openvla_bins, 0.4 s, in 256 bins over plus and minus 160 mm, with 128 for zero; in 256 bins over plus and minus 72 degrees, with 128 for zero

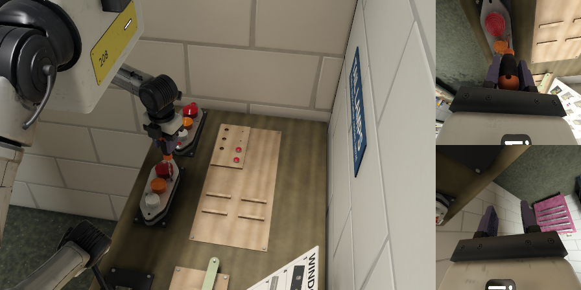R -317 275 1004, -31 44 84, -67 52 -52, 44. L -143 -4 1169, 2 71 70, 87 34 -37, 31. Camera 1010, -1 -72 -70

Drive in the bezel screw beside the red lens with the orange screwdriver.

128 128 128 128 128 128 120 128 131 131 128 165 164 1
